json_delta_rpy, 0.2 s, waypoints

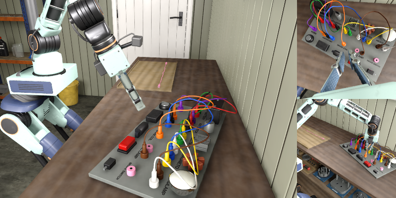R 511 -394 160, 41 16 -90, 37 -93 0, 16. Base. Camera 600 -1015 446, -8 91 -40, 100 9 0

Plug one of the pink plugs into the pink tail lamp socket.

{"arm": {"position": {"x": 4.8, "y": 55.0, "z": 3.5}, "rotation": {"roll": -2.3, "pitch": 6.7, "yaw": 6.2}, "grip": 0.12}}
